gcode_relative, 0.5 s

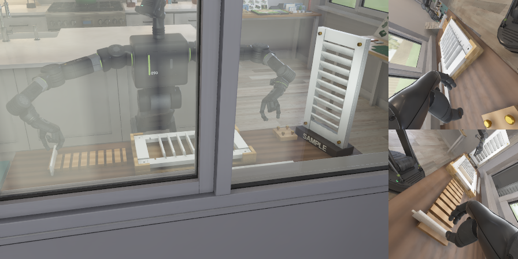R 438 -550 870, 21 -1 -98, 5 100 1, 23, tips 15 28 125, 24 66 125, 7 66 125, -10 40 66, -21 39 60. L 462 457 907, 42 5 -91, -12 99 0, 53, tips 15 -13 124, 24 -81 126, 6 -81 125, -10 -40 66, -22 -39 59. Base. Camera 1936 -357 1653, -86 25 -45, 27 96 1

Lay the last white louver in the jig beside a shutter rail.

T1 G91 G1 X-0.2 Y-3.4 Z-12.0 A0.0 B0.0 C0.0 S23.7
T2 G91 G1 X0.0 Y0.0 Z0.0 A0.0 B0.0 C0.0 S53.5
